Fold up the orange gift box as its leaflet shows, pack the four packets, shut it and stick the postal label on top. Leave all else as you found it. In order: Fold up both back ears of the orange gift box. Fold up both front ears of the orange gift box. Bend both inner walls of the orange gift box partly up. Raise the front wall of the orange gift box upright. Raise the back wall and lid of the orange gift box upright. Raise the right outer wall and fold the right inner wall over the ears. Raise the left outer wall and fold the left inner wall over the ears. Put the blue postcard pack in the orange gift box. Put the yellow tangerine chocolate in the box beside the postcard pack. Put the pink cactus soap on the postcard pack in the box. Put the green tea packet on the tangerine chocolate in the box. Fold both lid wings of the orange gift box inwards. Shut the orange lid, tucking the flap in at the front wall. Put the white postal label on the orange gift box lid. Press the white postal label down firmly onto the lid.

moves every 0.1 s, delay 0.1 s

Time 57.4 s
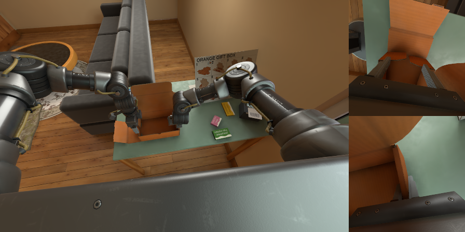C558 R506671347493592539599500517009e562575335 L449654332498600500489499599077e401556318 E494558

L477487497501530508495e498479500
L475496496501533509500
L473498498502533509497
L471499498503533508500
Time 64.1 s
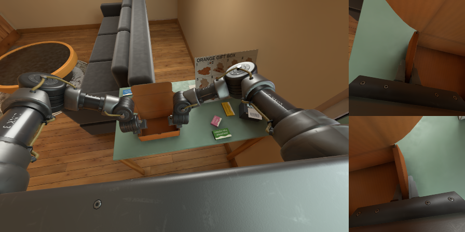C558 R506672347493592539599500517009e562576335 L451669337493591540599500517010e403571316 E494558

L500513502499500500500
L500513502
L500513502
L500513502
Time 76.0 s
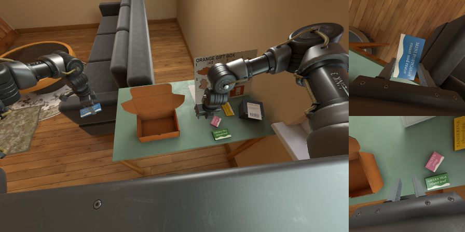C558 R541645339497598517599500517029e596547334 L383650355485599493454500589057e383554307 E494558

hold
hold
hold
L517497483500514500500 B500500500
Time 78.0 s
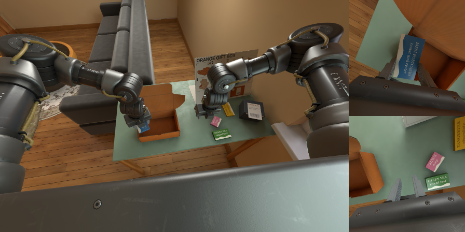C558 R541645339497598517599500517029e596547334 L463646328493599516591500541057e416548322 E494558

L566510514500518500500e557509505
L548530510501510500500e543525501
L528549505501504499500e528545496
L510558501
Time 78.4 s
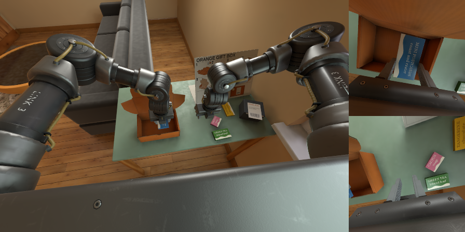C558 R540644339497598517599500517029e595547334 L488651334496598517598501517057e438552324 E494558

L501552501
L497537500
L498521500
L499508500
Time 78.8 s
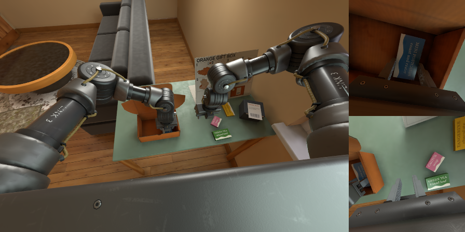C558 R541645339497598517599500517029e596547334 L492671334497599517599500517057e443569322 E494558

hold
hold
hold
hold
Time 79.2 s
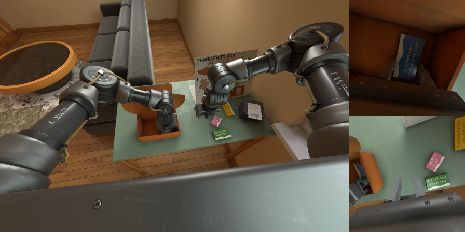C558 R541645339497598517599500517029e595547334 L491673334497598517599500517057e442570322 E494558

R508501505500486500504 L500500499500500500514
R516503511500471500508 L500496499
R521504514500464500500 L500474500
R521505514500463500508 L500450500
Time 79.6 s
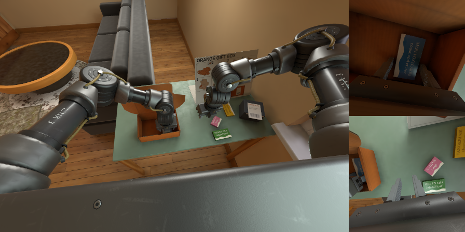C558 R544645341494598516594500535033e601548332 L491673334498598517599499517071e443570322 E494558

R519504514500463500500 L493437499
R519504514500463500504 L482440497e480454505
R519503513500463500500 L463458493500502501500e464464502
R520504513500463500503e515495492 L446477490500505501500e447475498
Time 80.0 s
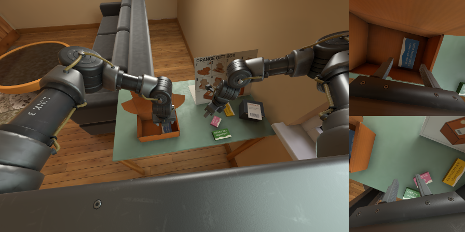C558 R551648346487599511565500576045e612548327 L488652334498598518599499517071e436555324 E494558

R520504513500463500500e510496494 L436492486499508500500e463491498
R520502515500463500504e507493497 L433495486499511500500e429491486
R520504514500462500500e502495500 L434498484499514499500
R521504514500462500504e499495502 L434499484499514499500
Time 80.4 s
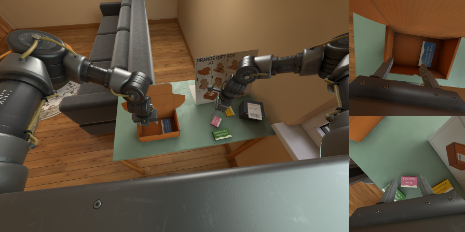C558 R560649352483599503520500598052e617546324 L466645329498598518600501507071e415547322 E494558

R521504513501463500500e497500501 L435500483500514500500
R522504513500463500503e496503503 L436499484500515500496
R522504513500463500500 L441496488503518498500
R521503513500464500504 L450493493506522496487
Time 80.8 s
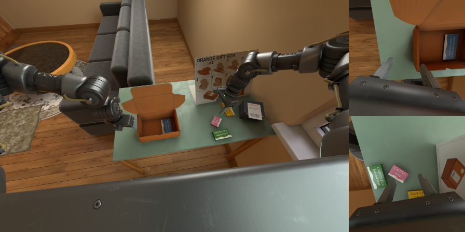C558 R569650357484599494468500595059e616546325 L439645322503598518599500486071e384547308 E494558

R519503511500468500500 L465490499508522494500
R515503509500472500500e481487510 L481489504510521493500
R513503508501477500504e473475512 L492487508511520492491
R509502506501486499500e478477509 L497485510512523490500
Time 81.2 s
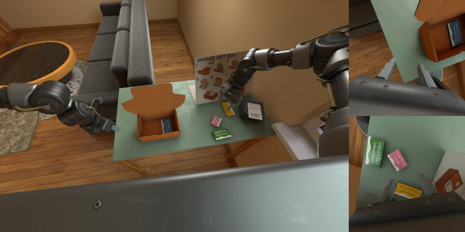C558 R576652362487598487430500571063e610544328 L425641322516595525591495458058e361548285 E494558

R505500502500494499500 L498484511513524489500
L499488507510517492500
L500494503
L502499501501502499500
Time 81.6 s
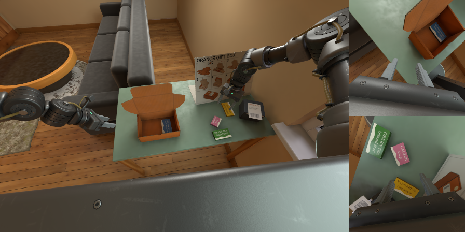C558 R579652363490599486421500561067e604538331 L423635325536587532574494433049e352550270 E494558

R501501501
hold
hold
hold
